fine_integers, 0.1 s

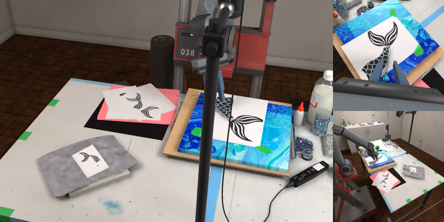R 473 55 88, 29 29 -91, 69 -72 -1, 35. Camera 1742 182 935, -79 -20 -58, -25 97 1
47305,5512,8834,-27122,-10804,-5766,3466

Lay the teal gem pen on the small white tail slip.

47440,5770,8419,-27031,-10925,-5933,3466
